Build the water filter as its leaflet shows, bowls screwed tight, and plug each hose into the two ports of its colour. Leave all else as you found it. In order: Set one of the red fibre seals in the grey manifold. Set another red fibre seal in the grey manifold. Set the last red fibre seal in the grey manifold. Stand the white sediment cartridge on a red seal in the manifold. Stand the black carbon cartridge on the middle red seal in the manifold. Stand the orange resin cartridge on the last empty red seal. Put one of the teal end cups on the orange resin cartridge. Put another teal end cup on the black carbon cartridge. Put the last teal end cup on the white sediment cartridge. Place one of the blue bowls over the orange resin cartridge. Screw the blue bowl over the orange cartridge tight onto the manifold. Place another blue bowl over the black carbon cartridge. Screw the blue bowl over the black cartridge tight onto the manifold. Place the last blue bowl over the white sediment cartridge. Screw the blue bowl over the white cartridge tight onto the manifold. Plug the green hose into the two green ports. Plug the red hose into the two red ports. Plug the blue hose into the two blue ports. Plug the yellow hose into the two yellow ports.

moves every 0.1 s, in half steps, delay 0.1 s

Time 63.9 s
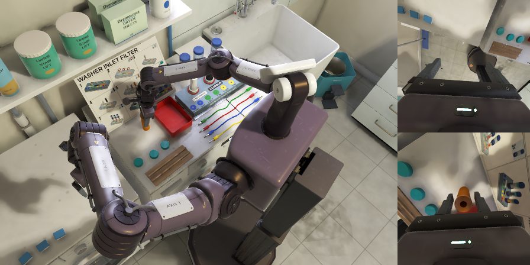C559 R452813453484598494464500593051e533718456 L431750352500600500560500580110e473661292

hold
hold
hold
R506494500e495492496
R508470500
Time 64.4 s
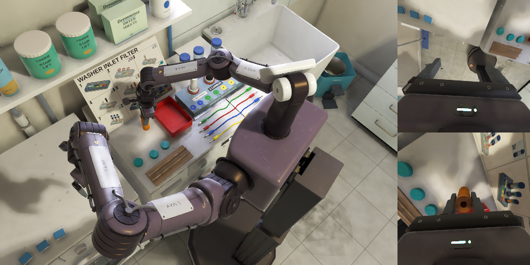C559 R452813453484599494464500593034e533718456 L431750352500600500560500580110e473661292

R510440507
R525420522
R542414540
R557420554500498500500
R565432563500496500500
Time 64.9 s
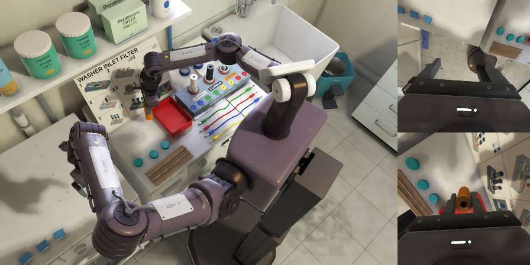C559 R458795459483598494464499593034e540708466 L431750352500600500560500580110e473661292

R568442566498496499500
R569450569498496499500e562466543
R573454570500496500500
R575458570500496500500
R576462573500496500500
